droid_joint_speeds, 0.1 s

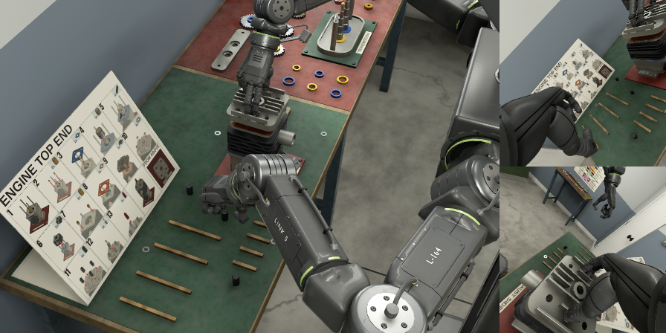R joints 97 35 -100 89 121 -55 -46, 530 -51 1045, 2 0 -100, 0 100 0, 65, tips 13 1 105, 20 78 106, 6 78 105, -9 36 47, -18 36 42. L joints 121 81 -117 128 75 -58 36, 458 284 1072, 0 -1 -100, -96 27 0, 18, tips 14 -18 90, 14 -61 91, 5 -37 62, -8 -34 55, -18 -33 50. Torso joints 760. Base. Camera 150 930 1954, 26 -63 -73, -92 -38 1

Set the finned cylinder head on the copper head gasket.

[-0.03, 0.00, -0.01, 0.00, -0.02, 0.03, -0.01, 0.38, 0.000, 0.000, 0.000, 0.000, 0.000, 0.000, 0.000, 0.000, 0.000, 0.000, 0.000, 0.000, 0.000, 0.000, 0.000, 0.00, 0.00, 0.00, 0.00, 0.00, 0.00, 0.00, 0.77, 0.000, 0.000, 0.000, 0.000, 0.000, 0.000, 0.000, 0.000, 0.000, 0.000, 0.000, 0.000, 0.000, 0.000, 0.000, 0.000, 0.000, 0.000, 0.00]
